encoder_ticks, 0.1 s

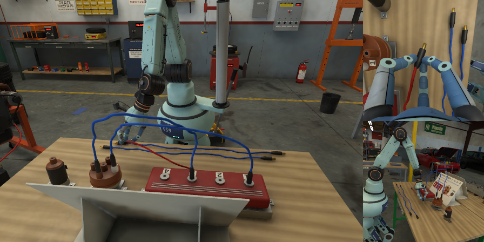R joints -17 15 133 -66 30 -98, 386 13 103, 29 -35 -89, -95 3 -32, 7, tips 0 -24 146, 6 1 147, -4 2 147. Torso joints 271. Base. Camera 900 594 555, -76 -48 -44, -53 85 -1
1857,2215,3565,1291,2384,938,7,0,-24,146,6,1,147,-4,2,147,271,0,0,2048

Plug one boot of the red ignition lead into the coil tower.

2001,2148,3601,1200,2216,1110,15,0,-8,139,-17,-10,130,17,-10,130,271,0,0,2048
